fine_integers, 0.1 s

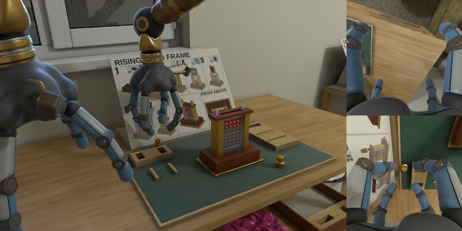R 797 -159 837, 0 0 -100, -63 77 0, 64, tips 0 -42 179, 42 0 179, 0 41 179, -42 0 179. L 546 143 906, 1 -10 -100, -83 56 -7, 195, tips 0 110 179, 110 0 179, 0 -110 179, -110 0 179. Base. Camera 154 155 1127, 81 -47 -35, -52 -85 -5
79668,-15891,83675,-10564,29570,-26,6398,0,-4209,17860,4199,46,17868,-33,4149,17876,-4155,6,17895,54637,14339,90635,14568,-27420,1464,19540,0,10977,17882,10982,0,17880,-1,-10982,17879,-10979,2,17881,0,0,0

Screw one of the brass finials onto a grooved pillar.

79724,-15818,83348,-10550,29572,-35,5364,0,-3509,17860,3499,46,17868,-33,3449,17876,-3355,6,17895,54641,14375,90633,14569,-27422,1459,19540,0,10977,17882,10982,0,17880,-1,-10982,17879,-10979,2,17881,2,8,-1
